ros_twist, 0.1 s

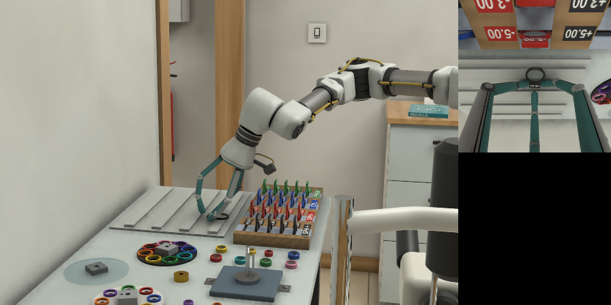R 696 -79 22, 44 3 -90, 40 89 22, 23, tips 0 -19 199, 16 11 200, -14 8 198. Base. Camera 244 1353 542, 26 -93 -24, -96 -27 0

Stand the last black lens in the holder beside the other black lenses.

twist: {linear: {x: -0.017, y: 0.056, z: 0.063}, angular: {x: 0.02, y: -0.24, z: 0.00}}
gripper: {position: 0.007}
thumb: {thumb_x: 0.000, thumb_y: 0.000, thumb_z: 0.000}
index: {index_x: 0.000, index_y: 0.000, index_z: 0.000}
middle: {middle_x: 0.000, middle_y: 0.000, middle_z: 0.000}
cmd_vel: {linear: {x: 0.000, y: 0.000}, angular: {z: 0.00}}
